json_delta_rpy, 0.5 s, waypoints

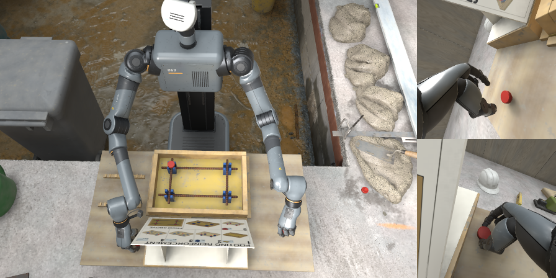R 761 -214 195, 0 30 -95, 98 -19 -6, 14, tips 15 25 123, 25 68 124, 6 44 71, -13 40 63. L 700 430 250, 26 31 -91, -87 49 -8, 30, tips 17 -15 123, 26 -78 125, 6 -44 75, -13 -40 67. Base. Camera 966 120 1609, -45 -2 -89, -3 100 -1

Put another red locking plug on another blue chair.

{"right": {"position": {"x": 0.3, "y": 0.0, "z": 46.6}, "grip": 0.00, "thumb": {"thumb_x": 3.6, "thumb_y": 18.4, "thumb_z": -4.8}, "index": {"index_x": -0.9, "index_y": -18.3, "index_z": -5.7}, "middle": {"middle_x": 0.0, "middle_y": 0.0, "middle_z": -4.8}, "ring": {"ring_x": 0.0, "ring_y": 0.0, "ring_z": -4.4}}, "left": {"position": {"x": 0.1, "y": 0.0, "z": 0.0}, "thumb": {"thumb_x": -0.1, "thumb_y": 0.1, "thumb_z": 0.0}, "index": {"index_x": -0.3, "index_y": -0.2, "index_z": -0.4}, "middle": {"middle_x": 0.0, "middle_y": 0.4, "middle_z": -0.7}, "ring": {"ring_x": 0.0, "ring_y": 0.0, "ring_z": 0.1}}, "base": {"forward": 0.1, "left": 0.0, "turn_left": 0.0}}
